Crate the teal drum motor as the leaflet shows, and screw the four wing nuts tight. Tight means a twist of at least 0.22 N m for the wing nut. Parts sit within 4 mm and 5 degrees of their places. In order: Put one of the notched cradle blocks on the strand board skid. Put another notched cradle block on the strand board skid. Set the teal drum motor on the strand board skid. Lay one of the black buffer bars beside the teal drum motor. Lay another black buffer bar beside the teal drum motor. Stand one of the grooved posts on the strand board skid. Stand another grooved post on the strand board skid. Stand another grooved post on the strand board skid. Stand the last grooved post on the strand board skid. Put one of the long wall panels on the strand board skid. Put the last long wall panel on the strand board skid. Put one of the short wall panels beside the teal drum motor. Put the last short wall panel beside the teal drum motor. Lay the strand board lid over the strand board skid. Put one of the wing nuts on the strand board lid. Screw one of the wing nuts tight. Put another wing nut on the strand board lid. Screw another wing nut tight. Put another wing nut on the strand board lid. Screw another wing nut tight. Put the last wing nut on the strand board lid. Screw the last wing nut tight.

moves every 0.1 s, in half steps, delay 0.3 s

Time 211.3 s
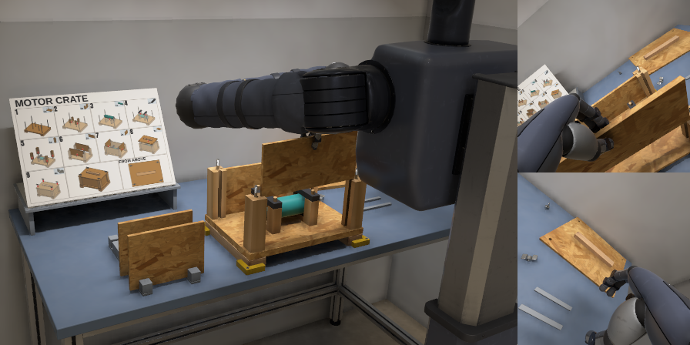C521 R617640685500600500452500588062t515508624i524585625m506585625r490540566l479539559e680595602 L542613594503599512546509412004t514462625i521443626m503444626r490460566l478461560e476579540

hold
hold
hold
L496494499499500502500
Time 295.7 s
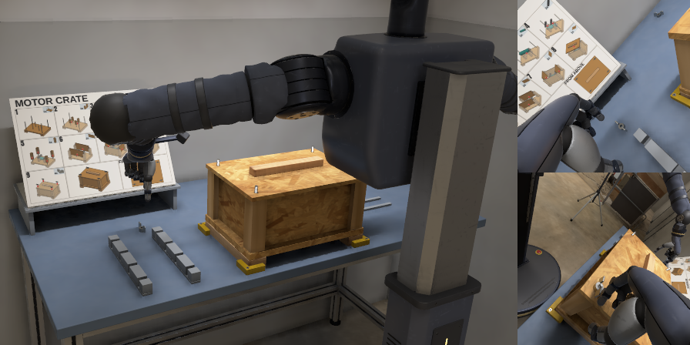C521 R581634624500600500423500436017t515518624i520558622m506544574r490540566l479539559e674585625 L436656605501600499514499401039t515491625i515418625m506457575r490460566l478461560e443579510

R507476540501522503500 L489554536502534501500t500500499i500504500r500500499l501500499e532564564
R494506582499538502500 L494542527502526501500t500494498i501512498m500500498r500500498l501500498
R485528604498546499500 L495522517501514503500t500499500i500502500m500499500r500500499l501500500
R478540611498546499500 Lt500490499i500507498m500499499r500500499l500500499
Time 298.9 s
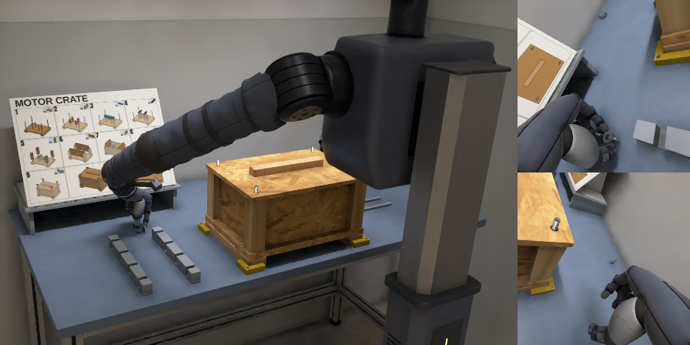C521 R570649689500600500404500529026t515518624i515575625m506544574r490540566l479539559e655593634 L430686618500600500474500404008t515470624i515438626m506456574r490460566l479461560e456602535

Lt501493498i501509497m500500498r500500498l500500498
Lt501488496i502512495m500500497r500500497
L500496500i502511496m500500497r500500497l501500497
L500472500t501487497i502512496m500500497r500500497
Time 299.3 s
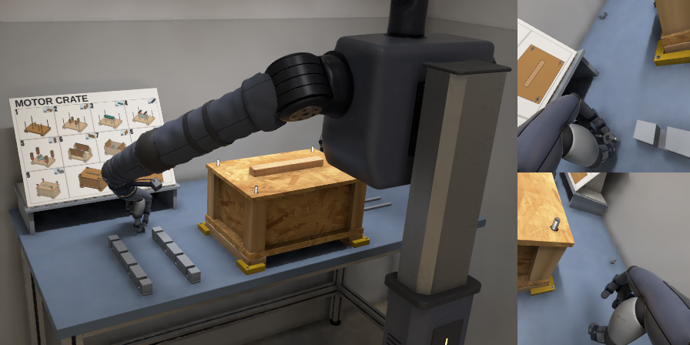C521 R570649689500600500404500529026t515518624i515575625m506544574r490540566l479539559e655593634 L430686618500600500474500404006t515470625i516441626m506456574r490460566l479461559e456602535

L500444500m500500497r500500497l501499498
L503424499m500500497r500500497l500500498e466452467
L508416496500502500500m500500497r500500497l500500498
L520412489500508500500
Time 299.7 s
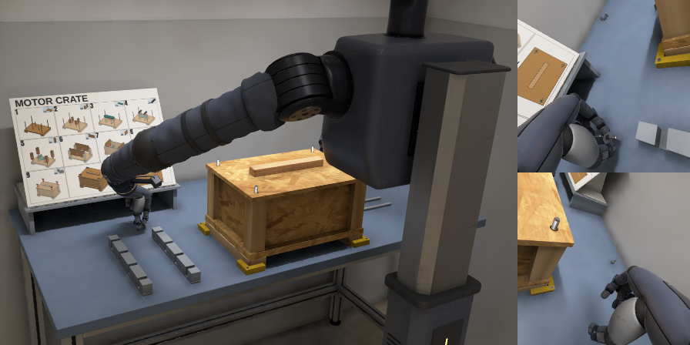C521 R570649689500600500404500529026t515518624i515575625m506544574r490540566l479539559e655593634 L430680618500600500474500404005t515468624i516441626m506456570r490460562l479460556e453599532

R500500500 L535414482501514498500i502513496m500500497r500499497l500499498
L558426470501520498500
L578438457500528500500m500500497l500499498
L591448451498532499500
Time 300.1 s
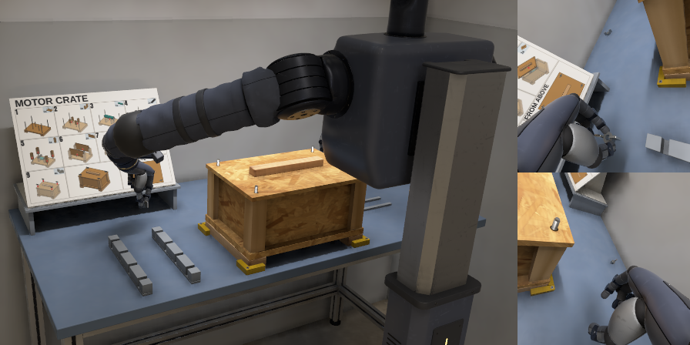C521 R570649689500600500404500529026t515518624i515575625m506544574r490540566l479539559e655593634 L434662616500600500468500405005t515468625i516441626m506456567r491460559l479460554e447588522

L595452450499534497500t500488496m500499497r499499499e491470455
L595454450499534497500e493472462
L595454450500534500500e495476467
L595456450500536500500r500498499l500499499e497478470
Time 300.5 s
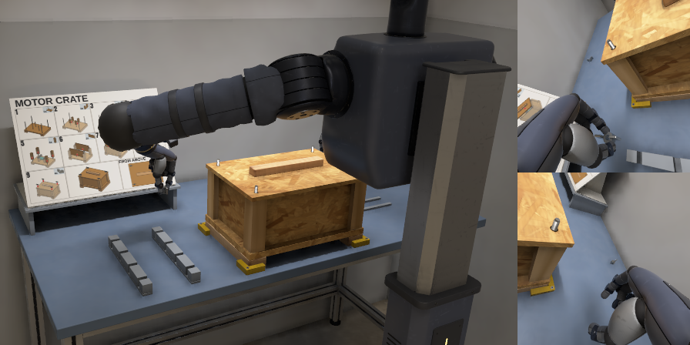C521 R570649689500600500404500529026t515518624i515575625m506544574r490540566l479539559e654593634 L453650606499600500448500414005t515468625i516441626m506455564r490459557l479459552e444581511

L595456450499536497500
L595454450499534497500
L595454450499534497500
L597454450499534497500
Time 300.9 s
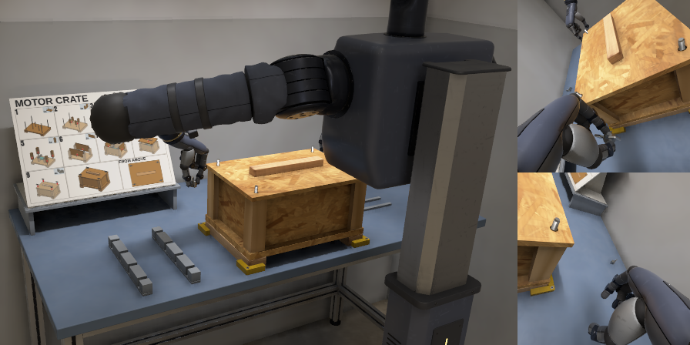C521 R570649689500600500404500529026t515518624i515575625m506544574r490540566l479539559e654593634 L474640595499600500428500431005t515468624i516441626m506455563r490457556l478458551e443576504

L595456450498534499500
L593458451500534500500
L588464454501532498500
L560496468499522497500
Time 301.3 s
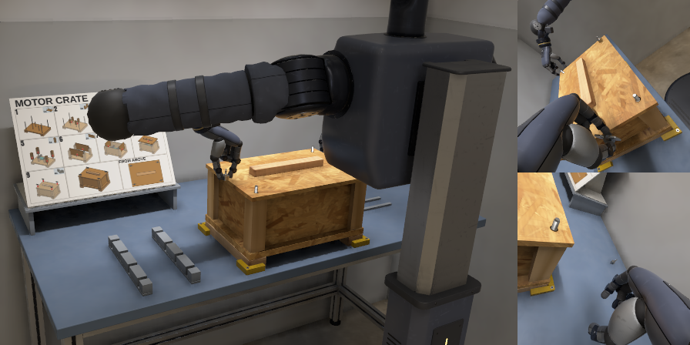C521 R570649689500600500404500529026t515518624i515575625m506544574r490540566l479539559e654593634 L494630583499600500413499451005t515468624i516441626m506455563r490457556l478458551e443574501

L530528484498512499500
L512528495
hold
L500500500501500498500
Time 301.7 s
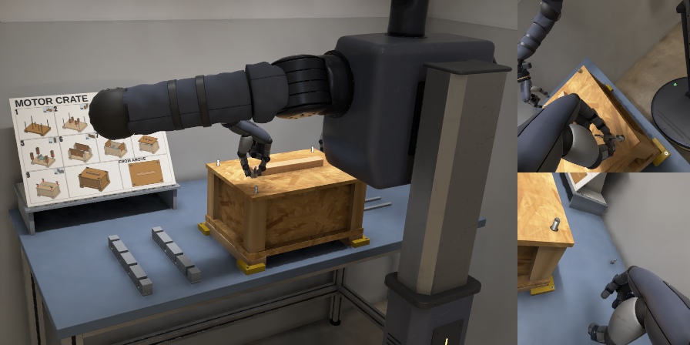C521 R570649689500600500404500529026t515518624i515575625m506544574r490540566l479539559e655593634 L508629576499600500406499466005t515468624i516441626m506455563r490457556l478458551e443576504

hold
hold
hold
L499504502
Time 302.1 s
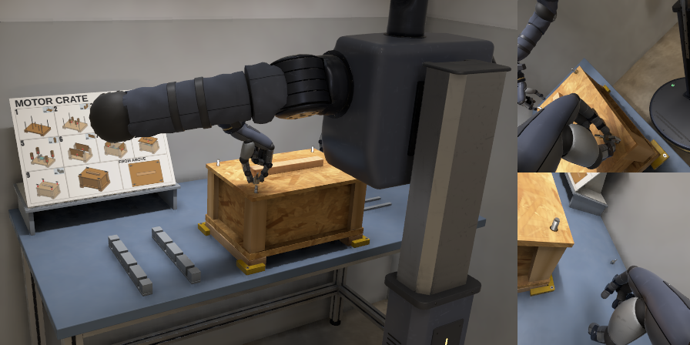C521 R570649689500600500404500529026t515518624i515575625m506544574r490540566l479539559e655593634 L508630576500600500406500467005t515468624i516441626m506455563r490457556l478458551e443576504

L499508502499500497500
L499510502499500496500
L500510500
L502508501
L502508501
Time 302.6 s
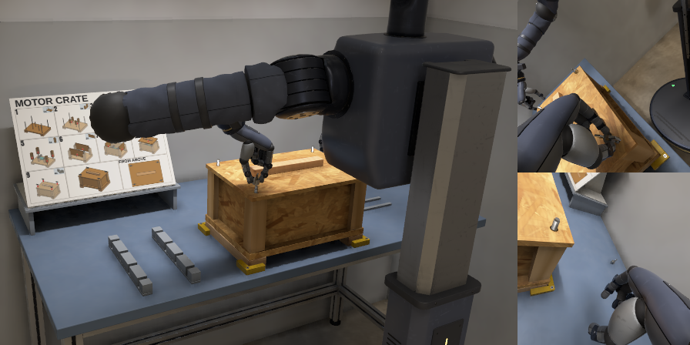C521 R570649689500600500404500529026t515518624i515575625m506544574r490540566l479539559e655593634 L508631577501600500406501466005t515468624i516441626m506455563r490457556l478458551e443577504

L500510500
L500510500
L500508500e498496499
L500508500
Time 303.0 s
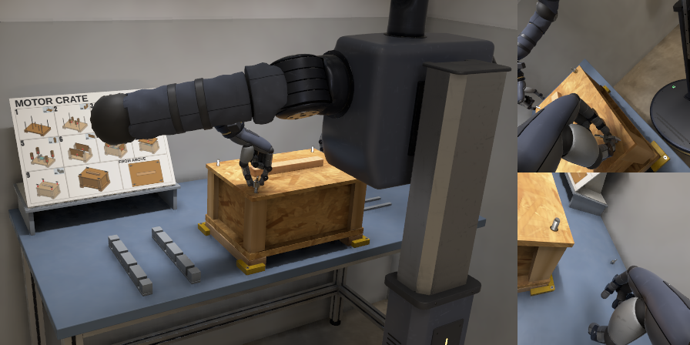C521 R570649689500600500404500529026t515518624i515575625m506544574r490540566l479539559e655593634 L508633577502600500406502466005t515468624i516441626m506455563r490457556l478458551e443578504

hold
hold
hold
Lt501491498i502510497
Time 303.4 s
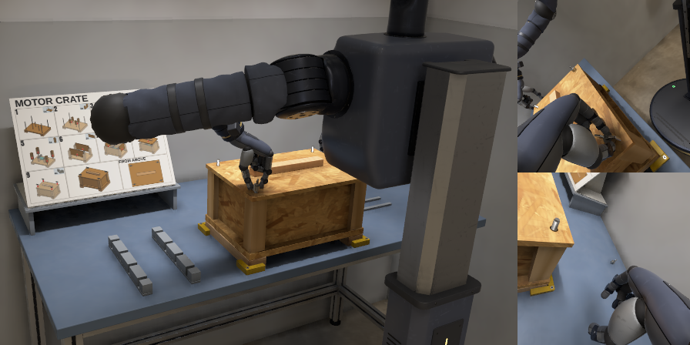C521 R570649689500600500404500529026t515518624i515575625m506544574r490540566l479539559e654593634 L508635577502600500406502466005t515468624i516441626m506455563r490457556l478458551e443578505

Lt500497499i500503499
Lt500501500i500499500
Lt500502500i500498500
Lt500503500i500497500
Lt500504500i499496500
Lt500511500i499488499m500501505r500502504l500502504
L501500498t500511500i499487499m500501504r500501503l500501503
Lt500507500m500501507r500502507l501502505
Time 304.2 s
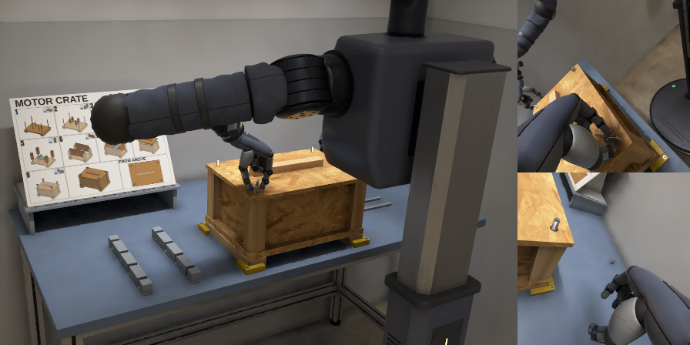C521 R570649689500600500404500529026t515518624i515575625m506544574r490540566l479539559e654593634 L508635577502600500406502466011t515472624i515437626m506455562r490457556l478458551e443578505

Li500496500m500501507r500500504l500500503
Lm500500506r500500504l500500503
Lm500500504r500500502l500500502
L499500497r500500502
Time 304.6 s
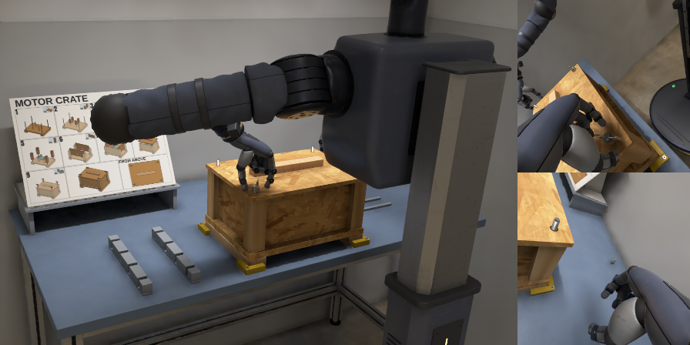C521 R570649689500600500404500529026t515518624i515575625m506544574r490540566l479539559e654593634 L508635577502600500406502466026t515482624i515425625m506457570r490459562l478460556e443577504

L491494487501500503500
L483490474r500501501l501500501
L475492465501500503500r500501501
L470496461r500501501
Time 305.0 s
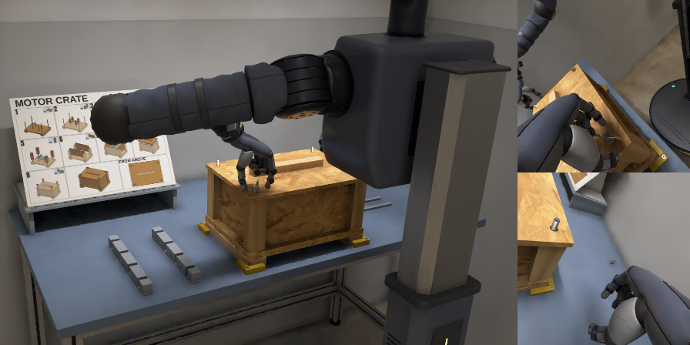C521 R570649689500600500404500529026t515518624i515575625m506544574r490540566l479539559e654593634 L508634576501600500406501467026t515482624i515424625m506457574r490459565l478460558e443577503

L458500481l500501501
L451500508
L463502537
L487502555i500504500
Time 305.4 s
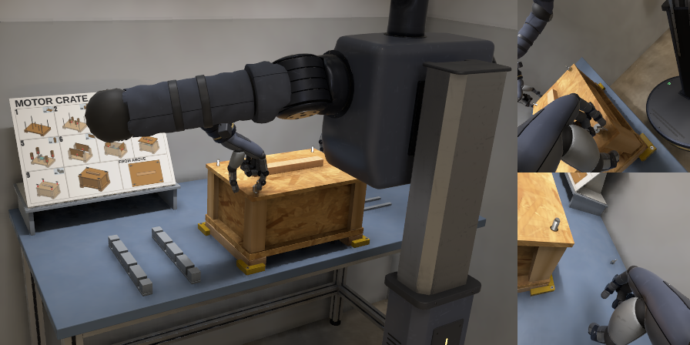C521 R570649688500600500404500529026t515518624i515575625m506544574r490540566l479539559e654593634 L501633569500600501406501467028t515482624i515422626m506457574r490460566l479460559e444572493

L518500551i499503500
L544500534
L554500500i499498500
L549500469i499496500
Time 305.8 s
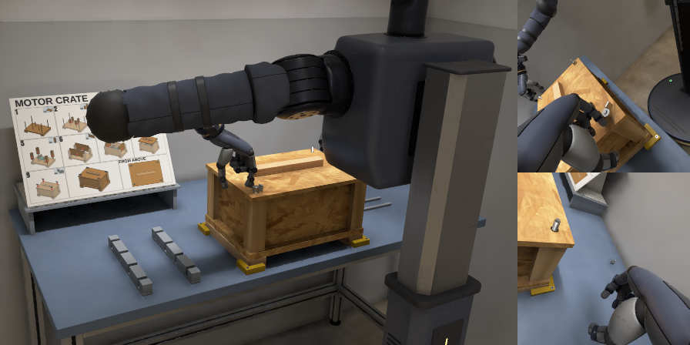C521 R569649689500600500404500529026t515518624i515575625m506544574r490540566l479539559e654593634 L498634578501600501406501467025t515482624i516428625m506457574r490460566l479461560e443575501

L522500450i500496500
L492500445i500496500
L464500462
L448502486
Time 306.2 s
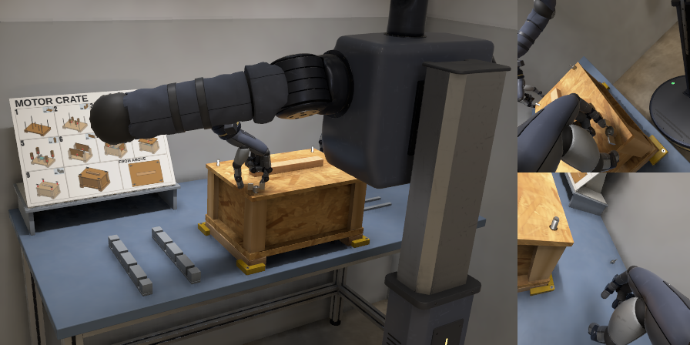C521 R570649689500600500404500529026t515518624i515575625m506544574r490540566l479539559e655593634 L506634574500600501406500466026t515482624i514425625m506457574r490460566l479461560e443576500

L450502520i501504500
L467500546i501506500e493502536
L497500556e493514556
L526500550i499503499e495520557
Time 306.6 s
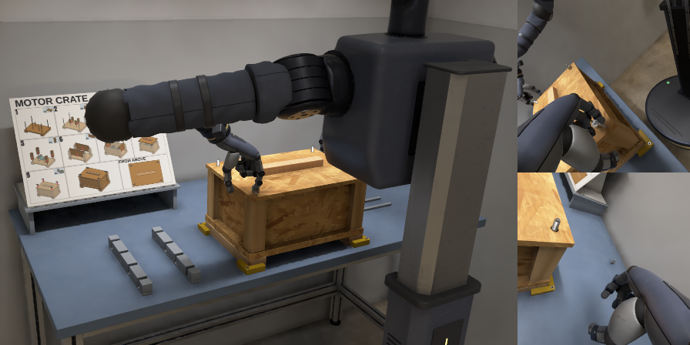C521 R570649688500600500404500529026t515518624i515575625m506544574r490540566l479539559e655593634 L498634570500600501406501467029t515482624i515420626m506457574r490460566l479461560e444573493

L549500524
L555500492i499497500
L541500462i499495501
L515500444i499495501
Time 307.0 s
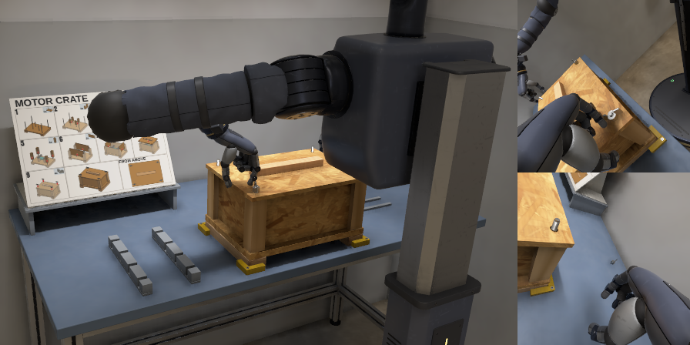C521 R569649689500600500404500529026t515518624i515575625m506544574r490540566l479539559e654593634 L501634579500600501406500467024t515482624i516430624m506457574r490460566l479461560e443576504

L482500449i500496500
L456502467i501499500
L446502498i501502500
L452500527i501505500
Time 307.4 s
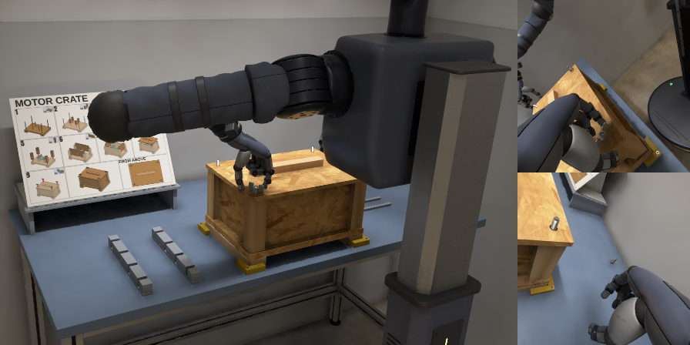C521 R570649689500600500404500529026t515518624i515575625m506544574r490540566l479539559e655593634 L505634570500600501406500466028t515482624i514422625m506457574r490460566l479461560e443574496

L478500550i500506500
L507500559i500506500
L535500542
L553500517i499499500
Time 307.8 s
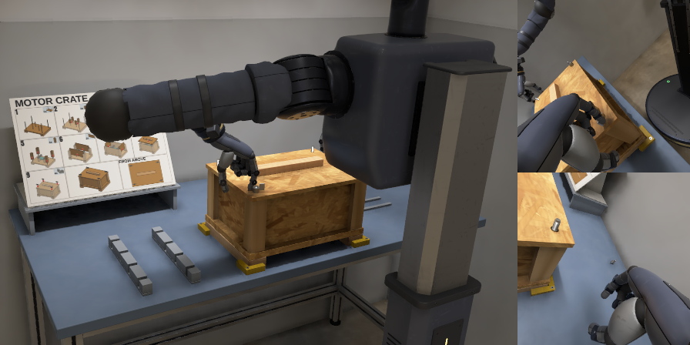C521 R570649688500600500404500529026t515518624i515575625m506544574r490540566l479539559e655593634 L496634574501600501406501467026t515482624i516424625m506457574r490460566l479461560e443574496

L551500482i499496500e500498508
L535500454i499495500
L503500444i499495500
L474500450i500497500
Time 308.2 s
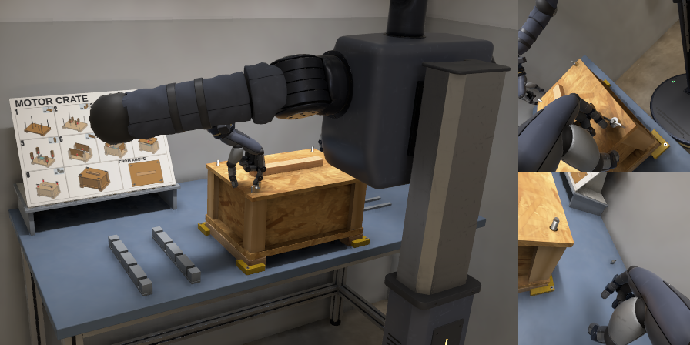C521 R570649689500600500404500529026t515518624i515575625m506544574r490540566l479539559e655593634 L505634578500600501406500467024t515482624i515429625m506457574r490460566l479461560e443576504

L453500477
L448502507i501503500
L461502538i501505500
L483500553i501507500
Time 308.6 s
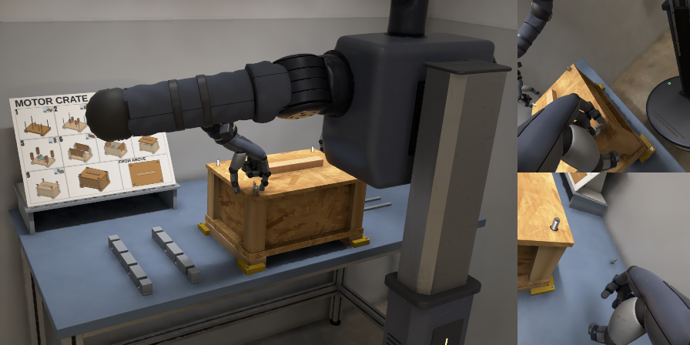C521 R570649688500600500404500529026t515518624i515575625m506544574r490540566l479539559e655593634 L501634569500600501406501466029t515482624i514420625m506457574r490460566l479461560e444572493

L515500546
L539500529i499501500
L534500513
Li498496500
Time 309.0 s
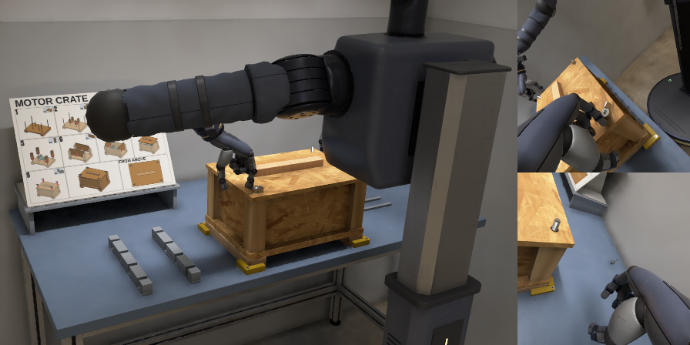C521 R569649689500600500404500529026t515518624i515575625m506544574r490540566l479539559e654593634 L497634577501600501406501467025t515482624i516428625m506457574r490460566l479461560e443575500

Li499494500
Li499493501
Li499493501
Li499494501
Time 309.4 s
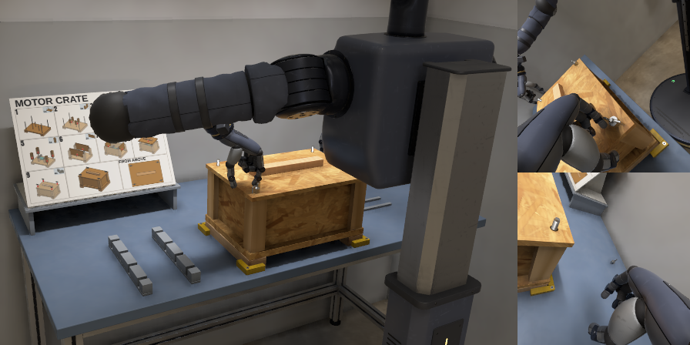C521 R570649689500600500404500529026t515518624i515575625m506544574r490540566l479539559e654593634 L502634579500600501406500467024t515482624i515429625m506457574r490460566l479461560e443576503

Li500495500
Li500495500
hold
hold
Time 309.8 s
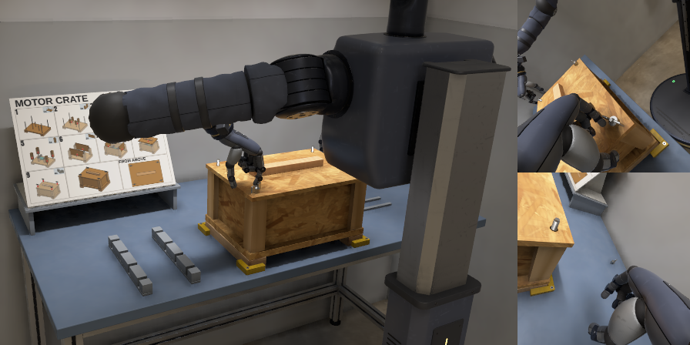C521 R570649689500600500404500529026t515518624i515575625m506544574r490540566l479539559e654593634 L502634579500600501406501466026t515482624i514425626m506457574r490460566l479461560e443576503

hold
L516500495
L529500488i500498500
L527500473
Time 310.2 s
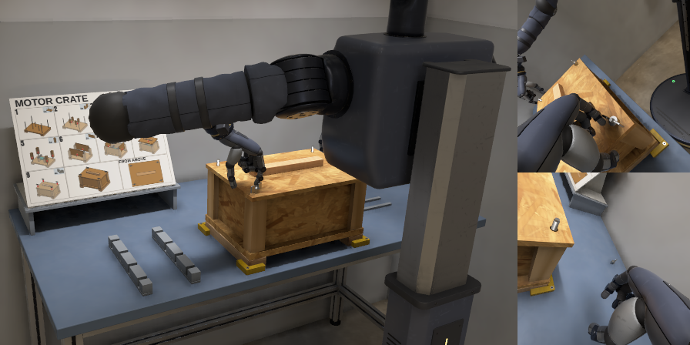C521 R570649689500600500404500529026t515518624i515575625m506544574r490540566l479539559e654593634 L502634579500600501406501466027t515482624i515424625m506457574r490460566l479461560e443576503

L515500459i501499500
L493500456
L471500464i501501500
L460500486i501503500
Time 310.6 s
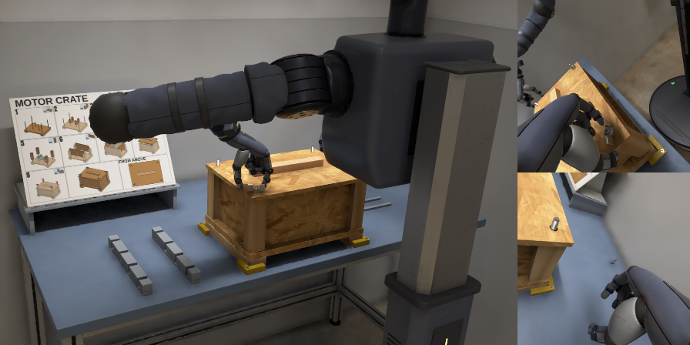C521 R570649689500600500404500529026t515518624i515575625m506544574r490540566l479539559e655593634 L506634574500600501406500466028t515482624i514421625m506457574r490460566l479461560e443576500

L458500508i501505500
L473500513i501507500
L489500509i500508500
L494500505i499509499
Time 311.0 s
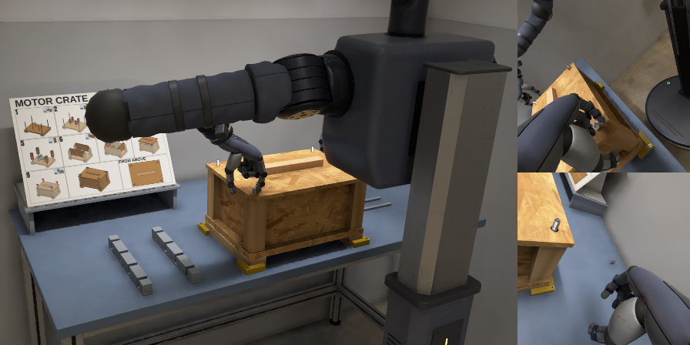C521 R570649688500600500404500529026t515518624i515575625m506544574r490540566l479539559e655593634 L499634570500600501406501467029t515482624i516419626m506457574r490460566l479461560e444573494

Li499509499
Li499509499
L494502505i499509499
L494502506
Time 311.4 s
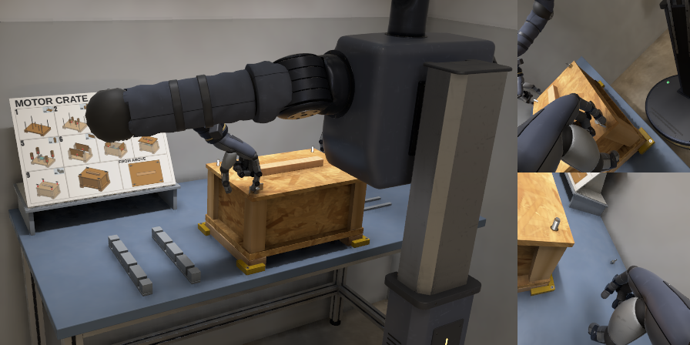C521 R570649688500600500404500529026t515518624i515575625m506544574r490540566l479539559e655593634 L499634570501600501406501467028t515482624i516422626m506457574r490460566l479461560e444573494

L491502510
L490500514
L490500518i499506499
L489500522
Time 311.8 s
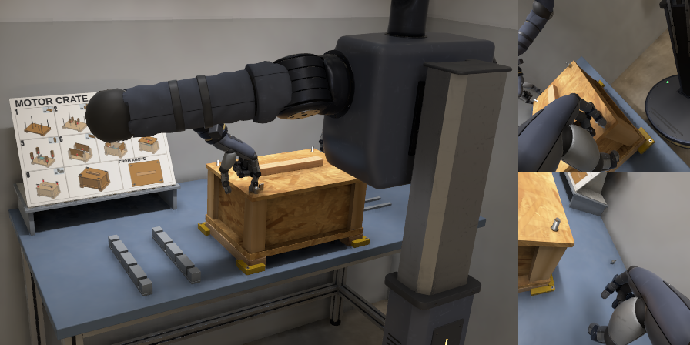C521 R570649688500600500404500529026t515518624i515575625m506544574r490540566l479539559e654593634 L498635571501600500406501467026t515482624i516425625m506457574r490460566l479461560e444573494

L490502526i498506499
L494502527i497504499
L492502525
Li496500500
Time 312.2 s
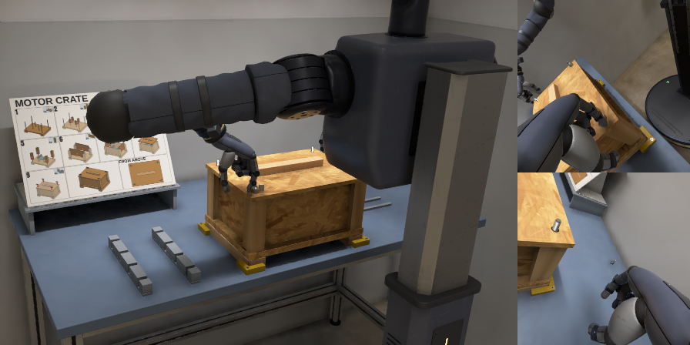C521 R570649688500600500404500529026t515518624i515575625m506544574r490540566l479539559e654593634 L498635572501600500405501468025t515482624i517428625m506457574r490460566l479461560e444574497

Li496499500
Li495498500
L490502520i495497500
L489500507i494496500
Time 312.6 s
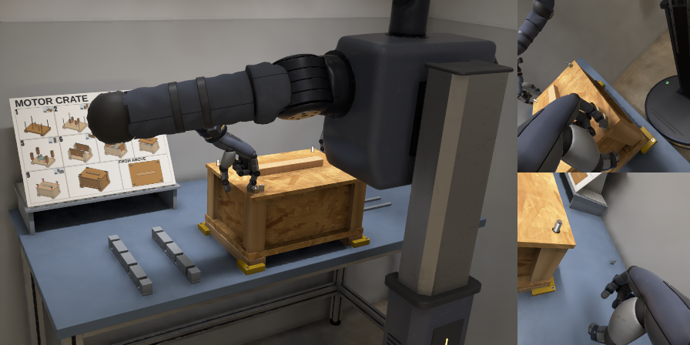C521 R570648688500600500404500529026t515518624i515575625m506544574r490540566l479539559e654593634 L498635573501600500405501469024t515482624i517430625m506457574r490460566l479461560e443575498

L491500495i494496500
L499498491i494497499
L504496489
L507492490
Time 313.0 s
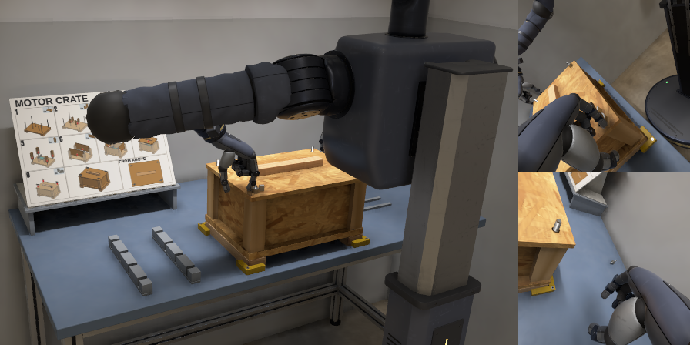C521 R570649688500600500404500529026t515518624i515575625m506544574r490540566l479539559e655593634 L497635572501600500405501468026t515482624i515425626m506457574r490460566l479461560e444574496

L507486492i499500500
L503468505500500500500i501501500
L492452519499498497500e496486513
L467458540499484497500
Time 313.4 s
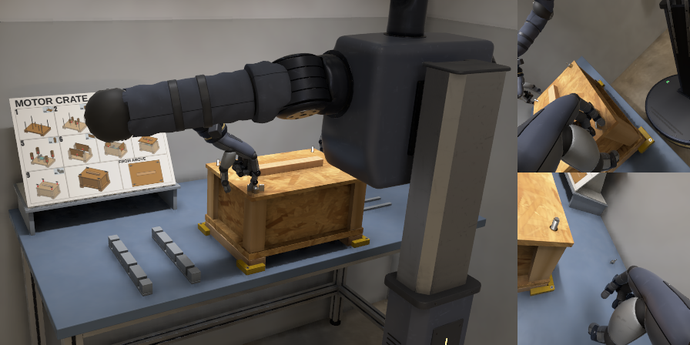C521 R570649689500600500404500529026t515518624i515575625m506544574r490540566l479539559e655593634 L498633570500600501406500467027t515482624i514424625m506457574r490460566l479461560e444572493

L439474554498468499500
L423490560498456499500
L416502562500448500500
L414506561502446501500
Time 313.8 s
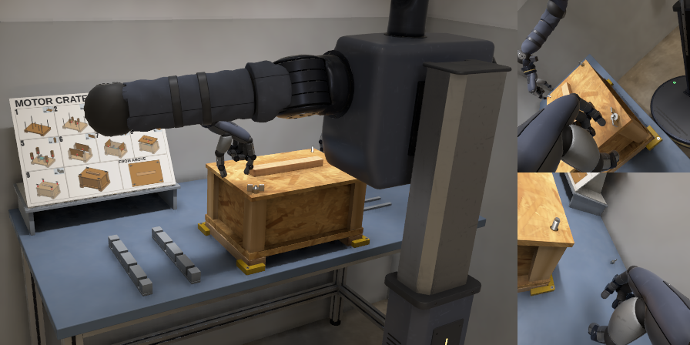C521 R570649689500600500404500529026t515518624i515575625m506544574r490540566l479539559e655593634 L492625577501600500410501456026t515482624i515424625m506457574r490460566l479461560e443570495

L414506561501446503500
L416506562499446502500
L419506559501450503500e497500524
L433506546501460503500
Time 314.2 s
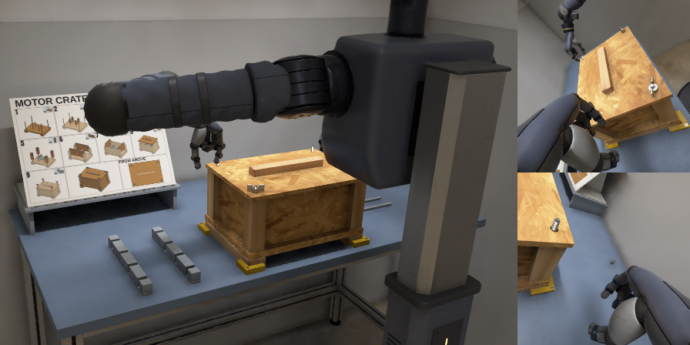C521 R570649689500600500404500529026t515518624i515575625m506544574r490540566l479539559e655593634 L473625591501600500435501424026t515482624i515424625m506457574r490460566l479461560e443571497

L454504534501470503500
L476502518501484503500
hold
hold
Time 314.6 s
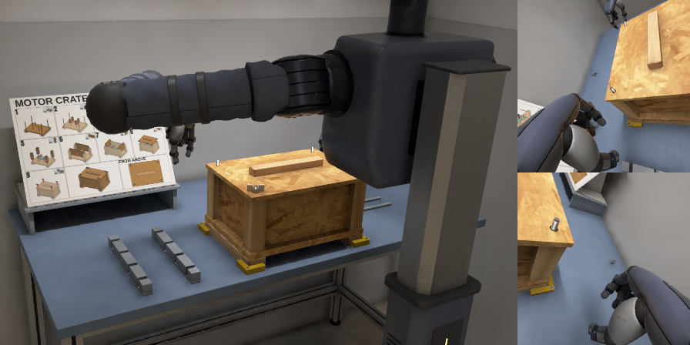C521 R570649689500600500404500529026t515518624i515575625m506544574r490540566l479539559e655593634 L459627601501600500461500408026t515482624i515424625m506457574r490460566l479461560e442571501

L501500498500500500500
hold
B501500500
B509500500
B524500500
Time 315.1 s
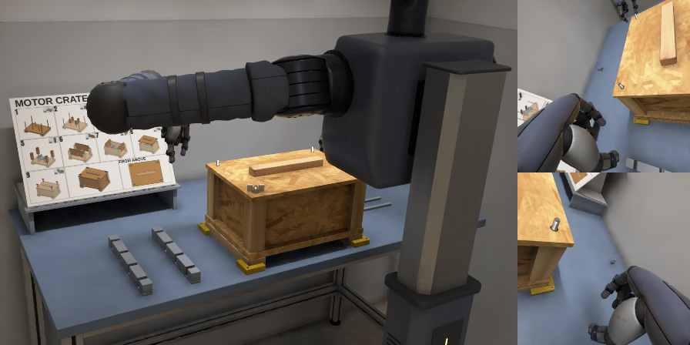C521 R570649689500600500404500529026t515518624i515575625m506544574r490540566l479539559e654593634 L458627602500600500463500407026t515482624i515424625m506457574r490460566l479461560e442571501

L498504506 B539500499
B548500499
B549500499
B543500500
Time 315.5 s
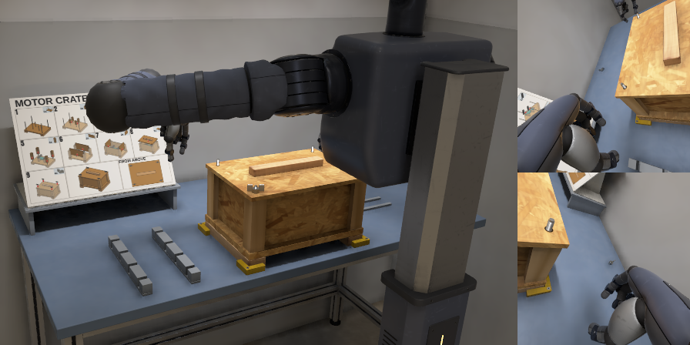C521 R567648693499600501404499529026t515518624i515575625m506544574r490540566l479539559e650593642 L455626606500600501463501407026t515482624i515425625m506457574r490460566l479461560e438571510

B530500500
B513500501
B502500510
B499500527
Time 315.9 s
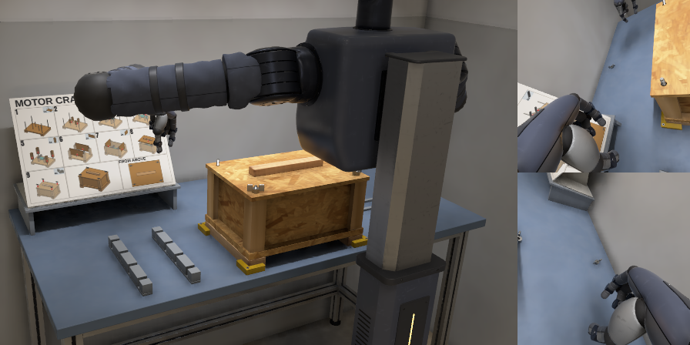C521 R557650713500600499404500529026t515518624i515575625m506544574r490540566l479539559e641593658 L445628627501600500462500407026t515482624i515425625m506457574r490460566l479461560e429571526

L499498496 B499500545
R491502501 B500500557
L494504500 B500500561
B500500559
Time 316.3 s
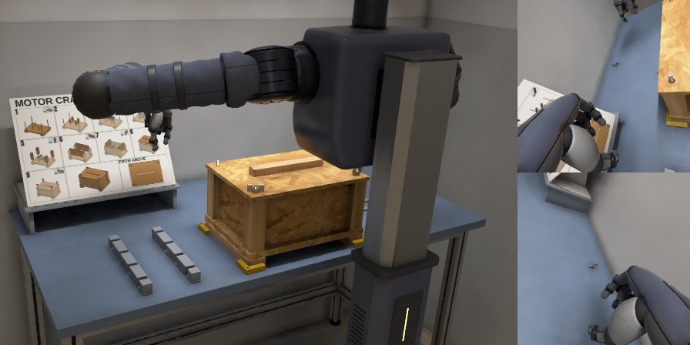C521 R549649712499600500403499524026t515518624i515575625m506544574r490540566l479539559e633593664 L441626620500600500467500405026t515482624i515425625m506457574r490460566l479461560e431571516

B500500550
B500500536
B500500517
R503502503500500500500 L501500504
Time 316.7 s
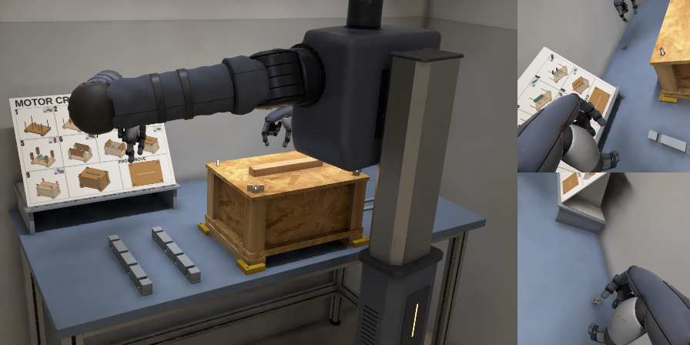C521 R518649706500600500400500507026t515518624i515575625m506544574r490540566l479539559e611593673 L429627596500600500485500401026t515482624i515425625m506457574r490460566l479461560e438571493

L502500507
R504500501
hold
hold
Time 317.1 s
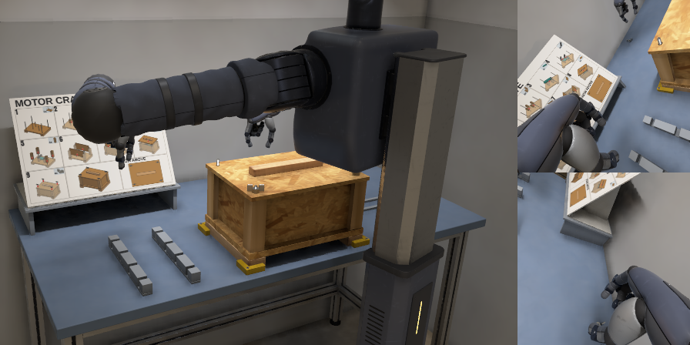C521 R511649704500600500400500502026t515518624i515575625m506544574r490540566l479539559e608593675 L427627590500600501489501401026t515482624i515425625m506457574r490460566l479461560e440571489

hold
hold
hold
hold
